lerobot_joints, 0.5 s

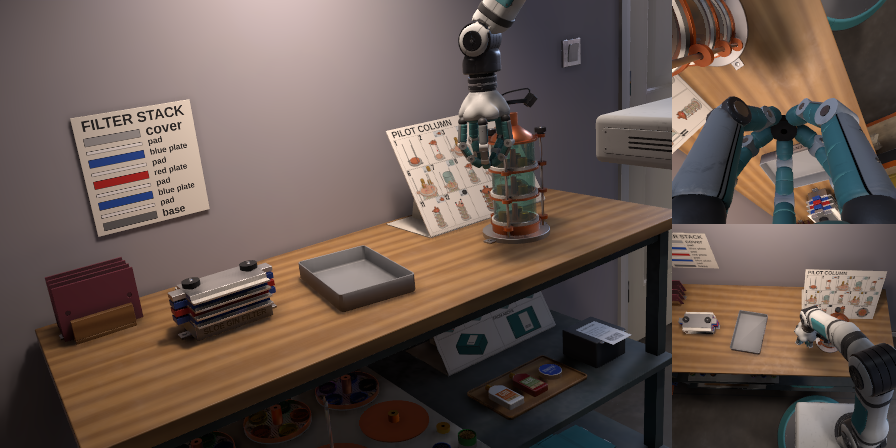R joints -23 20 121 1 39 -73, 466 175 223, -1 0 -100, -10 100 0, 20, tips 0 -18 145, 17 -6 144, 11 14 146, -10 14 145, -17 -6 145. Torso joints 797. Base. Camera -537 1117 515, 84 -46 -28, -51 -85 -12
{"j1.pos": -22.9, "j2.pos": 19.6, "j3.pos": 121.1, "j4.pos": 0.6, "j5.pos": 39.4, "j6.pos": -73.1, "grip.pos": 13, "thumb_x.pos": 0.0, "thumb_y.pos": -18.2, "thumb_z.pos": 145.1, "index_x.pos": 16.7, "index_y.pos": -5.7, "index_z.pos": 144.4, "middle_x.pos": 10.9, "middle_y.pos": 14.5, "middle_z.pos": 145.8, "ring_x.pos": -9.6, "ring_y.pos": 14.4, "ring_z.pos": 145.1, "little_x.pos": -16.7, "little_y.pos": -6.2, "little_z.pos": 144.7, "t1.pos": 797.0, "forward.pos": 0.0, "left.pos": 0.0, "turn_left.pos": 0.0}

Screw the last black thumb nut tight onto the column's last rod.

{"j1.pos": -13.6, "j2.pos": 14.3, "j3.pos": 118.1, "j4.pos": 0.2, "j5.pos": 47.6, "j6.pos": -123.7, "grip.pos": 3, "thumb_x.pos": 0.0, "thumb_y.pos": -1.2, "thumb_z.pos": 135.1, "index_x.pos": -3.3, "index_y.pos": 0.3, "index_z.pos": 131.4, "middle_x.pos": -5.1, "middle_y.pos": -7.5, "middle_z.pos": 128.8, "ring_x.pos": 3.4, "ring_y.pos": -5.6, "ring_z.pos": 130.1, "little_x.pos": 4.3, "little_y.pos": 3.8, "little_z.pos": 130.7, "t1.pos": 797.0, "forward.pos": 0.0, "left.pos": 0.1, "turn_left.pos": 0.0}
